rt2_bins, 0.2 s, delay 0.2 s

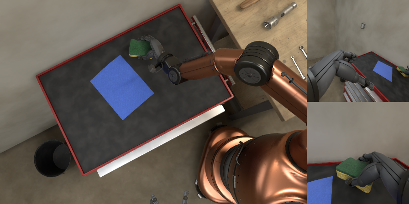R 699 -336 55, 78 11 -62, 27 -95 16, 55, tips 13 6 104, 18 73 105, 3 73 105, -11 69 102. L 442 140 258, 37 -79 -48, -91 -42 -2, 81, tips 13 10 103, 18 -89 104, 3 -89 105, -11 -90 102. Camera 522 2 1103, 6 -14 -99, -95 -30 -2

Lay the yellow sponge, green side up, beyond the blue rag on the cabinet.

0 129 129 129 128 128 128 134 128 130 128 128 128 128 128 127 128 128 128 128 128 128 128 128 128 128 0 128 128 128 128 128 128 128 128 128 128 128 128
